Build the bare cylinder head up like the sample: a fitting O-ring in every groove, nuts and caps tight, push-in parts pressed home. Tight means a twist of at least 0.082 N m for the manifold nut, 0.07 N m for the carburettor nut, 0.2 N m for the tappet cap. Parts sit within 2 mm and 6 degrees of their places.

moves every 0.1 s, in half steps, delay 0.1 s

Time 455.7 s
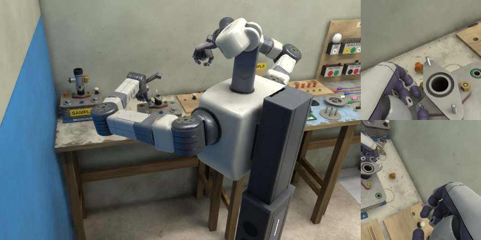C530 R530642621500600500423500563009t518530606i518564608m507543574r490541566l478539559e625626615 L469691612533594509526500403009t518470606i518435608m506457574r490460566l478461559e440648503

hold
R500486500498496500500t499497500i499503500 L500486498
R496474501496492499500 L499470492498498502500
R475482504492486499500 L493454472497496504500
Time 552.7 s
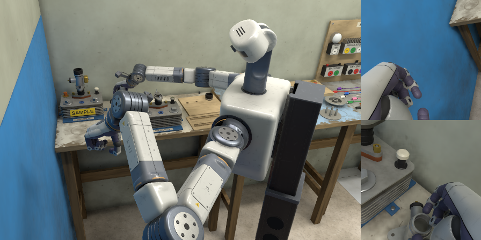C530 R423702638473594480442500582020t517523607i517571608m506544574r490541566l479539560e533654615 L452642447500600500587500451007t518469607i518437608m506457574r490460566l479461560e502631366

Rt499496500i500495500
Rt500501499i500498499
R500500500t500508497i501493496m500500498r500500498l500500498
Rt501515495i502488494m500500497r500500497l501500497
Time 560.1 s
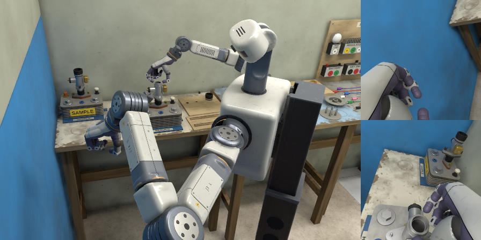C530 R478663615496594467400499507024t516520606i516574608m506544574r490540563l479539559e583641632 L452642447500600500587500451007t518469607i518437608m506457574r490460566l479461560e502631366

R501474506r500500502
R499484504r500500502
R500494502
hold
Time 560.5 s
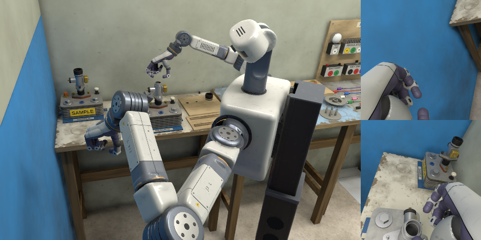C530 R478658616496594467400498507024t516520606i516574608m506543574r490540565l479539559e582639632 L452642447500600500587500451007t518469607i518437608m506457574r490460566l479461560e502631366

hold
Re504490501
Re508478501
Re510468502
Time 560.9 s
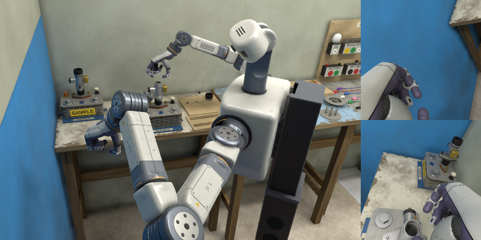C530 R478658616496594467400499507024t516520606i516574608m506543574r490540566l479539559e582639632 L452642447500600500587500451007t518469607i518437608m506457574r490460566l479461560e502631366

Re510468502
Re508468501 Le502500498
Re506470499 Le500504500
Re506470499 Le498504500
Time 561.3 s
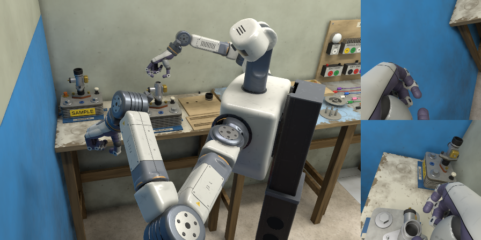C530 R478658616496594467400499507024t516520606i516574608m506543574r490540566l479539559e584631632 L452642447500600500587500451007t518469607i518437608m506457574r490460566l479461560e502630366

Re504472499
Re507470497
Re507468497
Re505470497
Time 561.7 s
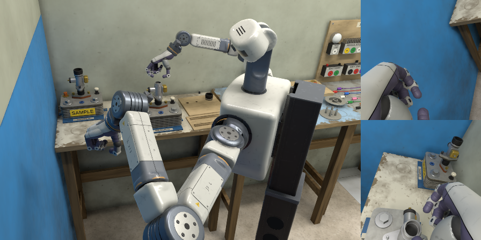C530 R478658616496594467400499507024t516520606i516574608m506543574r490540566l479539559e585626632 L452642447500600500587500451007t518469607i518437608m506457574r490460566l479461560e502631366

hold
hold
R500500500
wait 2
R501492504498498500500t501508500i500495500
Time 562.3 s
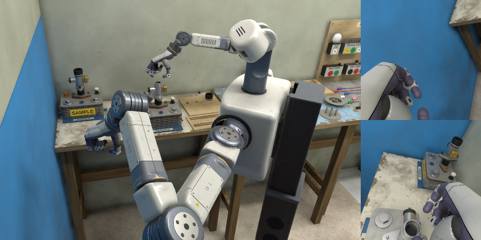C530 R478658616496594467400499507024t516520606i516574608m506543574r490540566l479539559e585623632 L452642447500600500587500451007t518469607i518437608m506457574r490460566l479461560e502631366

R502490511t501509500
R506512525496494499500t501505500i501495500e500500500
R508544538494490497500i501495500e496508501
R510572548492488497500e491520503
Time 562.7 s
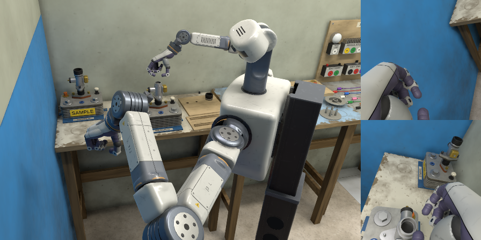C530 R478659619498594465400499504014t517527606i517569608m506543574r490540566l479539559e585623632 L452642447500600500587500451007t518469607i518437608m506457574r490460566l479461560e502631366

R511588553490486498500t500501500i500497500e485526504
R511596553490486498500t500502500
R510600548490486498500t500502499i500496499m500500499
R507604540490486498500t500501500i500499500m500501500
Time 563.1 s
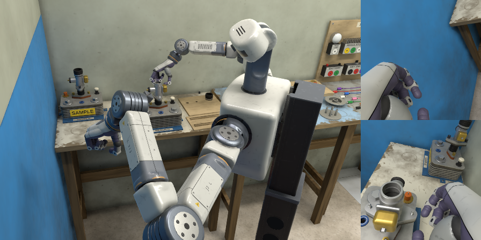C530 R481677629503591458400501494011t517528606i517566608m506543574r490540566l479539559e583627632 L452642447500600500587500451007t518469607i518437608m506457574r490460566l479461560e502631366

R505602531490486500500t500503499i501496499m500500499r500500499
R503594521492486501500t500500501i500501500m500500501r500500501
R502580514494490501500e460528497
R501560506494492499500t500499500r500500501e466524496
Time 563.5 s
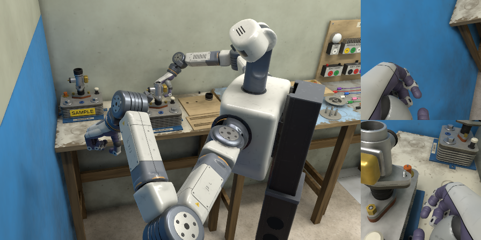C530 R482696635508588453401500484009t517530606i518564607m506543574r490540566l479539559e575636632 L452642447500600500587500451007t518469607i518437608m506457574r490460566l479461560e502631366

R500542502496494499500e476520496
R500524500e488514498
hold
hold
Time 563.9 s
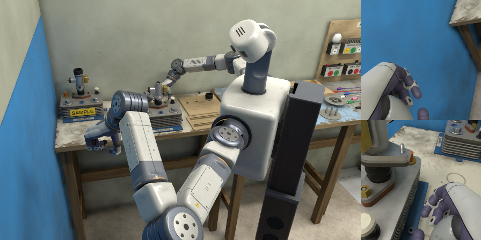C530 R482704635510586451402500481010t517529606i518565607m506543574r490540566l479539559e570640631 L452642447500600500587500451007t518469607i518437608m506457574r490460566l479461560e501631366

hold
R501514494500498500500
R502530488500494500500
R503540484500494500500
R503542484500494500500e492526497
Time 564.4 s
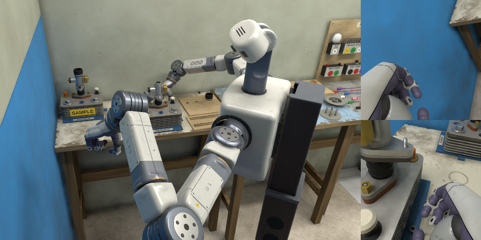C530 R482707634510587451402500479010t517529606i518565607m506543574r490540566l479539559e569641631 L452642447500600500587500451007t518469607i518437608m506457574r490460566l479461560e501631366

R502532488e496522497
R501520492
R501508496
hold
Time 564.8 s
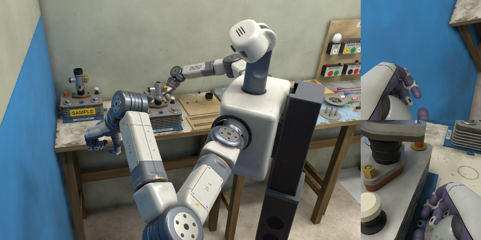C530 R483713632512587451403500477010t517529606i518565607m506543574r490540566l479539559e568645631 L452642447500600500587500451007t518469607i518437608m506457574r490460566l479461560e501631366

hold
Rt500505500i500495500
hold
hold
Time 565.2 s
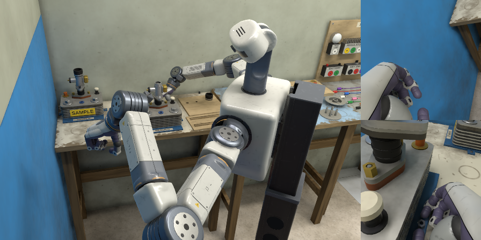C530 R483714631512587451403500477007t517531606i518563608m506543574r490540566l479539559e569645630 L452642447500600500587500451007t518469607i518437608m506457574r490460566l479461560e501631366

Ri500495500
Rt500501500i500495500
Rt500501500
Rt500499499i500499499
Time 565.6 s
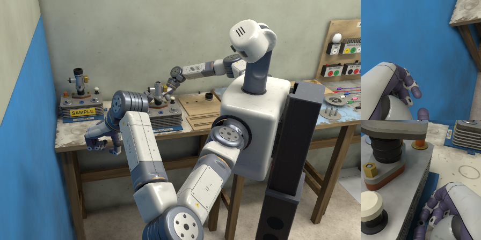C530 R483714631512587451403500477002t517534606i518558608m506543574r490540566l479539559e569645631 L452642447500600500587500451007t518469607i518437608m506457574r490460566l479461560e501631366

Rt501502498i501497498m500500498r500500498l500501499
Rt501505497i501495496m500500497r500500497l500500497
Rt501506498m500500497r500500497l501500497
Rt501506498i501494497m500500497r500500497l501500497
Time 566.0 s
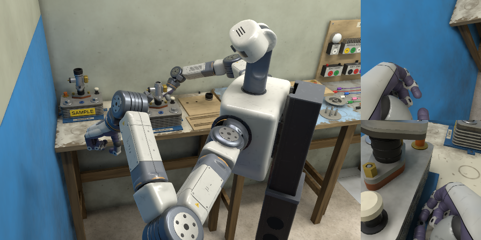C530 R483714632512587451403500477001t518535605i519557607m506543572r490540564l479539557e569645631 L452642447500600500587500451007t518469607i518437608m506457574r490460566l479461560e501631366

Rm500500497r500500497l501501497
Rm500500497r500500497
Rt500507497i501493497m500500497r500500497l500500498
Rm500500497r500500497l500500498
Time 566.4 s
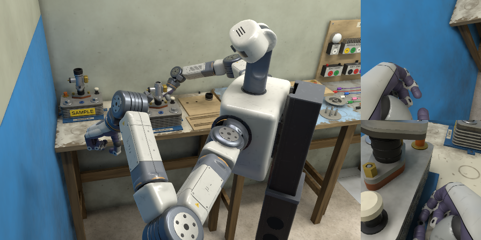C530 R483714632512587451403500477001t518535606i519557608m506543568r490540561l479540554e569645631 L452642447500600500587500451007t518469607i518437608m506457574r490460566l479461560e501631366

hold
R500498500m500500497r500501498l500501498
R500492500
R500484500
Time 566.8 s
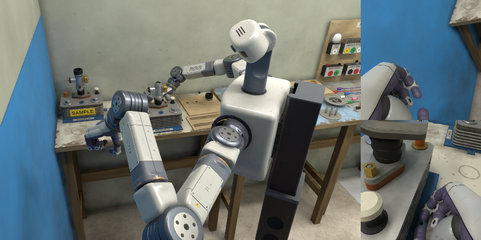C530 R483713631512587451403500477000t517535606i518557608m506544565r490541558l479540552e569645631 L452642447500600500587500451007t518469607i518437608m506457574r490460566l479461560e501631366

R500478500m500501498r499501499l500501499
R500476500
R500474500
R500480500m500501500r500502499
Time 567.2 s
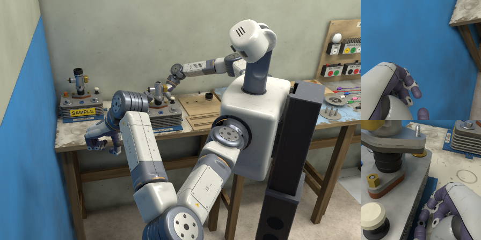C530 R483709632512587451403500477001t517535606i518557608m506544563r490541557l478541551e570643631 L452642447500600500587500451007t518469607i518437608m506457574r490460566l479461560e501631366

hold
hold
hold
R500486502500498498500
R500468502
